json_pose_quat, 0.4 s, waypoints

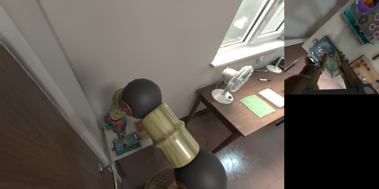R 467 260 96, 0 -1 -100, 91 -41 0, 31. Camera 56 183 977, 66 -12 -74, -17 -99 0
{"arm": {"position": [0.467, 0.260, 0.096], "rotation": [0.002, 0.839, 0.543, -0.004], "gripper": 0.031}}

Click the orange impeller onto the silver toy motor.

{"arm": {"position": [0.500, 0.204, 0.120], "rotation": [0.002, 0.858, 0.513, -0.003], "gripper": 0.024}}
